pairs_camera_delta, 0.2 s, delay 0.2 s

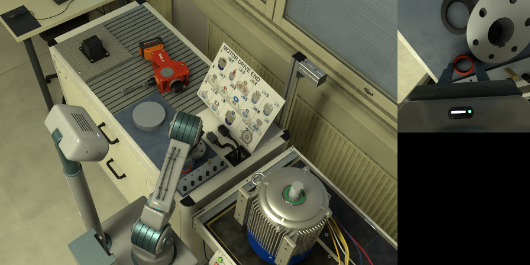R -58 146 2086, -2 59 81, 94 -26 22, 49. Base. Camera 1798, 2 -59 -81

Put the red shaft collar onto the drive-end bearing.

position x=+0 y=-10 z=-13 rotation rx=+0.1 ry=+0.0 rz=+0.0 grip=-10 | base forward=+0 left=+0 turn_left=+0.0
